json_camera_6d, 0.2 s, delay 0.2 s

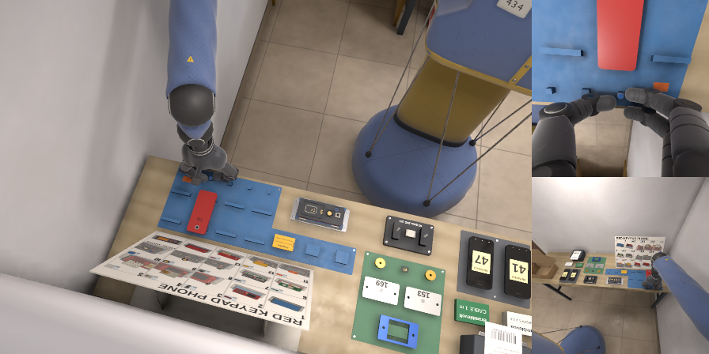R -149 -4 1091, 1 38 93, -97 -22 10, 12, tips 0 -18 159, 15 16 160, -15 16 160. Base. Camera 1012, -3 -38 -92
{"arm": {"position": [-0.149, -0.004, 1.091], "rotation": [-0.244, 0.898, -0.366, -0.970, -0.223, 0.099], "gripper": 0.012, "thumb": [0.000, -0.018, 0.159], "index": [0.015, 0.016, 0.160], "middle": [-0.015, 0.016, 0.160]}, "base": [0.000, 0.000, 0.000]}

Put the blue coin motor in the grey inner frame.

{"arm": {"position": [-0.148, -0.003, 1.092], "rotation": [-0.244, 0.898, -0.366, -0.970, -0.223, 0.099], "gripper": 0.003, "thumb": [0.000, -0.013, 0.159], "index": [0.015, 0.011, 0.160], "middle": [-0.015, 0.012, 0.161]}, "base": [0.000, 0.000, 0.000]}
